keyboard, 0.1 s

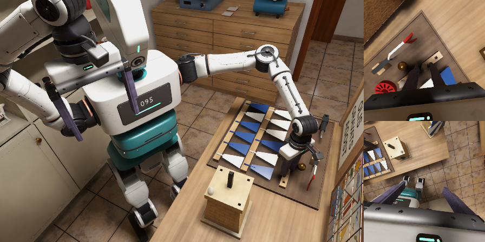R -200 372 403, 0 100 0, -83 0 -56, 128. L 362 852 566, 0 100 0, -87 0 -50, 34. Base. Camera 888, -5 69 72, 100 8 0

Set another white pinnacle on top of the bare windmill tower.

L> x34
